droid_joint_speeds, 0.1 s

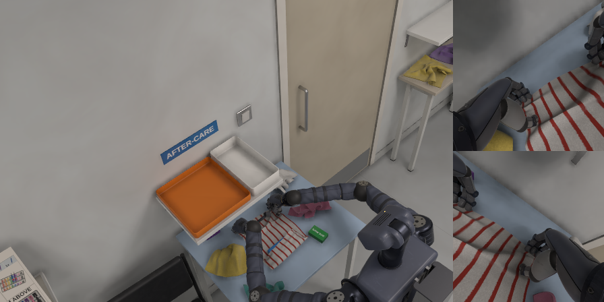R joints 72 18 -80 72 41 -63 63, 687 -36 15, 4 9 -99, 100 0 4, 31, tips 16 25 124, 21 69 125, 4 72 125, -13 69 121, -27 71 109. L joints 61 28 -60 77 39 -64 45, 694 148 16, 4 -9 -100, -100 0 -4, 38, tips 15 -20 124, 21 -73 125, 4 -73 125, -12 -72 122, -27 -74 110. Torso joints 590. Base. Camera -274 777 1763, 60 -37 -71, -63 -77 -13

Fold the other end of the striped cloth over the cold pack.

[0.00, 0.01, 0.00, 0.03, -0.01, -0.01, 0.02, 0.83, -0.001, -0.012, 0.005, 0.000, 0.000, 0.000, 0.000, -0.012, 0.004, 0.000, -0.018, 0.000, 0.000, -0.023, 0.000, 0.00, 0.02, 0.00, 0.04, 0.00, -0.02, 0.01, 0.78, 0.004, -0.066, -0.013, 0.000, 0.032, -0.005, 0.000, 0.021, -0.005, 0.000, 0.000, 0.000, 0.000, 0.000, 0.000, 0.000, 0.000, 0.000, 0.00]
